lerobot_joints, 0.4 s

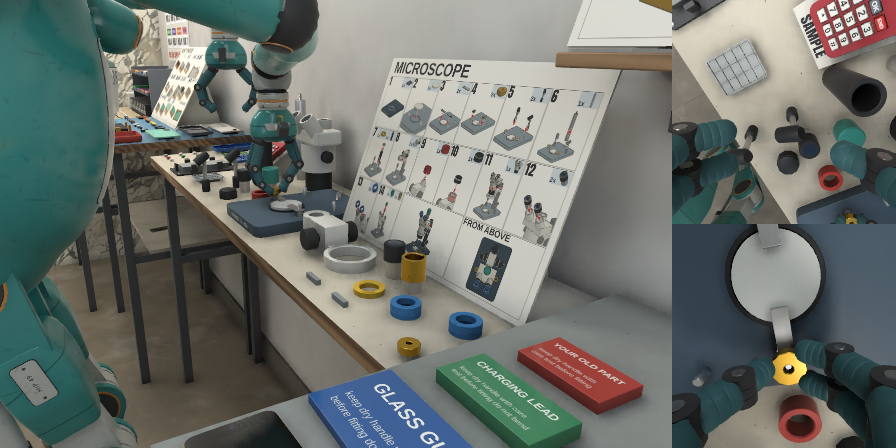R joints 81 17 -80 77 -104 80 83, 431 49 50, -1 -1 -100, -99 11 1, 14, tips 0 -15 145, 12 15 146, -12 17 146. L joints 70 74 -63 108 -91 85 19, 428 295 172, 0 0 -100, 86 -51 0, 57, tips 0 38 136, 12 -37 137, -12 -37 137. Torso joints 487. Base. Camera 34 -898 305, 46 83 -31, 87 -49 0
{"right_j1.pos": 80.9, "right_j2.pos": 17.2, "right_j3.pos": -79.5, "right_j4.pos": 76.6, "right_j5.pos": -103.5, "right_j6.pos": 80.4, "right_j7.pos": 82.5, "right_grip.pos": 11, "right_thumb_x.pos": 0.0, "right_thumb_y.pos": -14.6, "right_thumb_z.pos": 144.8, "right_index_x.pos": 11.5, "right_index_y.pos": 15.2, "right_index_z.pos": 145.9, "right_middle_x.pos": -11.5, "right_middle_y.pos": 17.1, "right_middle_z.pos": 145.8, "left_j1.pos": 69.9, "left_j2.pos": 74.5, "left_j3.pos": -63.2, "left_j4.pos": 108.5, "left_j5.pos": -91.0, "left_j6.pos": 85.3, "left_j7.pos": 18.9, "left_grip.pos": 46, "left_thumb_x.pos": 0.0, "left_thumb_y.pos": 37.9, "left_thumb_z.pos": 135.7, "left_index_x.pos": 11.5, "left_index_y.pos": -36.9, "left_index_z.pos": 136.8, "left_middle_x.pos": -11.5, "left_middle_y.pos": -36.5, "left_middle_z.pos": 136.7, "t1.pos": 486.6, "forward.pos": 0.0, "left.pos": 0.0, "turn_left.pos": 0.0}

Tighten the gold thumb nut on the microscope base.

{"right_j1.pos": 78.0, "right_j2.pos": 17.2, "right_j3.pos": -75.7, "right_j4.pos": 77.3, "right_j5.pos": -106.8, "right_j6.pos": 83.2, "right_j7.pos": 134.4, "right_grip.pos": 0, "right_thumb_x.pos": 0.0, "right_thumb_y.pos": 4.2, "right_thumb_z.pos": 135.5, "right_index_x.pos": 11.5, "right_index_y.pos": 1.6, "right_index_z.pos": 140.2, "right_middle_x.pos": -11.5, "right_middle_y.pos": 2.6, "right_middle_z.pos": 140.0, "left_j1.pos": 70.0, "left_j2.pos": 74.4, "left_j3.pos": -63.2, "left_j4.pos": 108.4, "left_j5.pos": -91.0, "left_j6.pos": 85.3, "left_j7.pos": 18.9, "left_grip.pos": 46, "left_thumb_x.pos": 0.0, "left_thumb_y.pos": 37.8, "left_thumb_z.pos": 135.2, "left_index_x.pos": 11.5, "left_index_y.pos": -37.2, "left_index_z.pos": 136.9, "left_middle_x.pos": -11.5, "left_middle_y.pos": -36.8, "left_middle_z.pos": 136.7, "t1.pos": 486.6, "forward.pos": 0.0, "left.pos": 0.0, "turn_left.pos": 0.0}
